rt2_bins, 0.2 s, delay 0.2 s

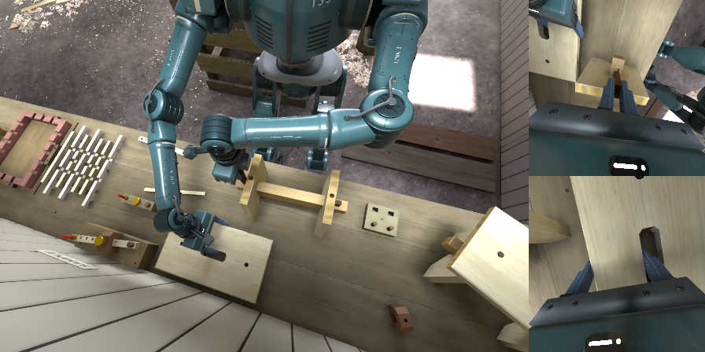R 606 -144 33, 3 42 -91, 100 -7 1, 81. L 438 -87 222, 0 -1 -100, -100 4 0, 11. Base. Camera 637 88 826, -31 -16 -94, -22 97 -9

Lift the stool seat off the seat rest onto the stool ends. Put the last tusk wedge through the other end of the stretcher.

0 128 128 128 128 128 128 91 128 130 118 128 128 128 255 128 128 128
